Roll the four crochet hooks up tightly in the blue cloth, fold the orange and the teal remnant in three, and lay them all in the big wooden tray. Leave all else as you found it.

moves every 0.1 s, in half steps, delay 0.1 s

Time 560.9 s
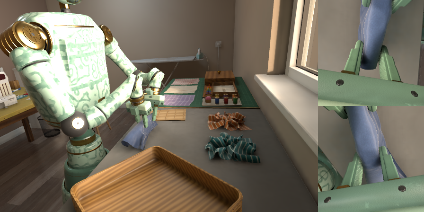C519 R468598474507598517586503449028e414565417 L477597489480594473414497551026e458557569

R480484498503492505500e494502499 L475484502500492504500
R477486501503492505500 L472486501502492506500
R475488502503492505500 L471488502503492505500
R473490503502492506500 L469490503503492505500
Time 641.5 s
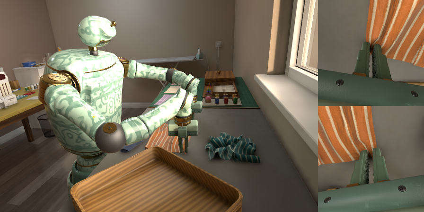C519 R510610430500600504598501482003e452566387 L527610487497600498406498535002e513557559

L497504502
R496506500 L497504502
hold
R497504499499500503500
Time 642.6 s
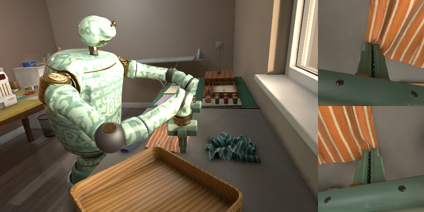C519 R510610431499600503598501482003e452566387 L527610487498600498406499535002e513558559

hold
R498506501
hold
hold
R497504499
hold
hold
hold
R498506501
hold
L498506501
R498504501
L498504501
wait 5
R497506499
hold
R498504501 L498506501
hold
L498504501
hold
R498506501
hold
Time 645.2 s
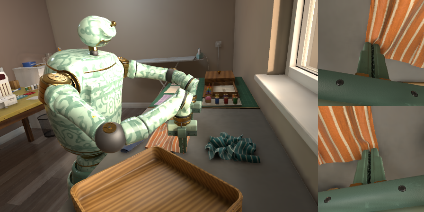C519 R510610431499600503598501482003e452566387 L527610487498600498406499535002e513557559

R497504499
hold
hold
hold
R498506501
hold
L498506501
R498504501
L498504501
hold
hold
hold
hold
hold
hold
R498506501 L498506501
hold
R498504501 L498504501
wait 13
R497498499502500499500 L498498501499500503500
R496492500503500501500 L497492502498500504500
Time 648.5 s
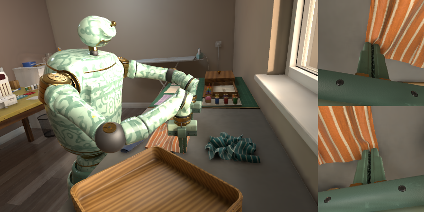C519 R510610431499600503598501482002e452566387 L526610487498600498406499535002e513557559

R494482502503500501500 L495482503497500502500
R492472503502502499500 L492472505497500499500
R488470503501502497500 L489470505
R486474504501502497500 L486472504499500498500
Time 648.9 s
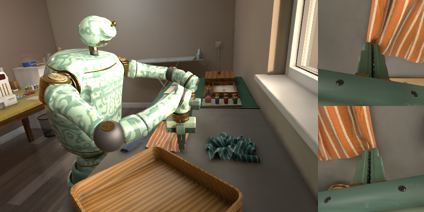C519 R509606431500600505598501481002e452564385 L525606488497600495406498535002e513556561

R483476506501502497500 L484476505498498497500
R481476507 L481478507
R478478507498502497500 L479478508500498496500
R478482507500502496500 L479480508
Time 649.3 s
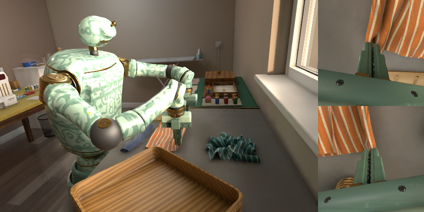C519 R505601432502600505598499480002e450561382 L522601489499600494406501534002e514552564

R477486508500502496500 L477486508500500496500
R475488509498502494500 L475490509498498494500
R475490509498502494500 L475492509498498494500
R473492510498504494500 L473492510498498494500
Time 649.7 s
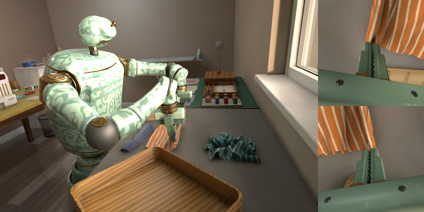C519 R500598434507600504597494478002e448559380 L517598491503600493406505533002e514550566

R473496510498504494500 L473494510497498492500
R472498508497502492500 L475496509497498492500
R472502508497502492500 L475500509497498492500
R473504510497502492500e490512495 L475504509497498492500
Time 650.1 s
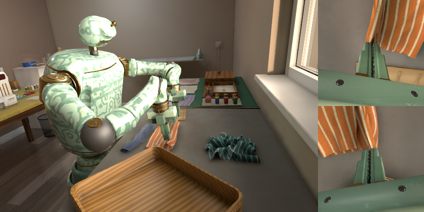C519 R494597436513599502596488476002e446558377 L511597493509599491406511531002e513549569

R475508509497502492500 L473508510497498492500
R475510509497504492500 L475510509497498492500
R477510508497504492500 L477512508499500491500
R478512507499502491500 L477514508499500491500
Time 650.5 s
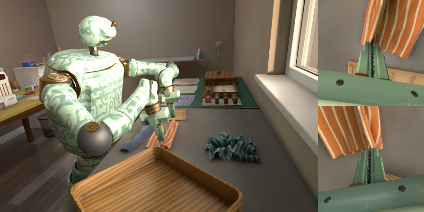C519 R489599438519598500595482474002e444561376 L506599495515598489406518530002e512550571

R478516507498502489500 L478514507496498490500
R478518507496502490500 L481516507496498490500
R481520507497502492500 L481520507497498492500
R484520505497502492500 L484522505497498492500
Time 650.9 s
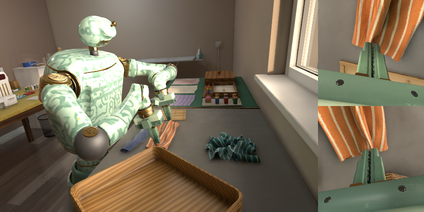C519 R485603439526597498593474473002e441564375 L502603496522597487407525528002e511553572

R486520504498500494500 L486520504497500492500
R488518503497500495500 L489516505498500494500
R492514503 L493512504
R497510502499500498500 L495510503501500497500
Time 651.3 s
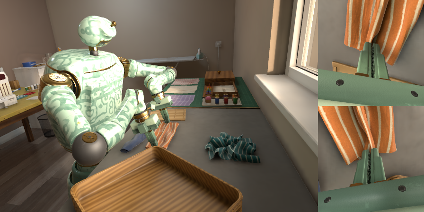C519 R482607440530595496591470473002e439568376 L499607497527595486408530527002e511556572

hold
hold
L500500500
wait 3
R496498500501502502500 L496498500501500502500
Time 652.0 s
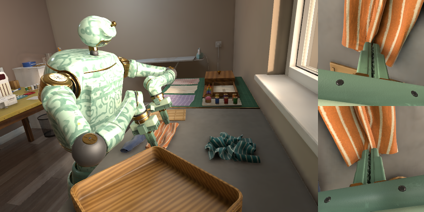C519 R482608440531595496591469473002e439569376 L499608497527595486409530527002e510557572

R494498502502502503500 L494498502500500504500
R494496502502500506500 L494496502502500506500
R495496503502500506500 L494496502502498506500
R495496503500500504500 L494498502502498506500
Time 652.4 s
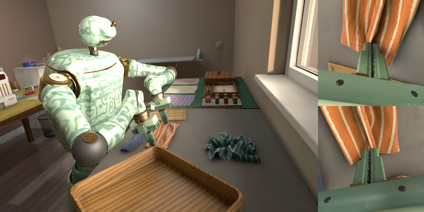C519 R481608441528596497592473472002e439568376 L498608497524596487408527528002e510557572

R494496502500500504507 L494498502503500505507
R498496501 L498496501
R502496499501500502506 L502496499500500500510
R504496500 L506496498
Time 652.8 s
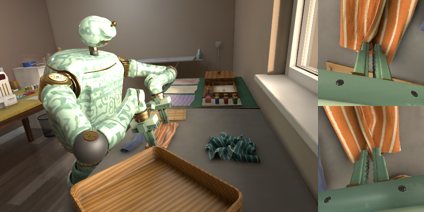C519 R480607441525597498593475472015e440567376 L497607497522597488407524528014e511556571

R504496500 L504496500
R502496499 L503496501
hold
R500498500
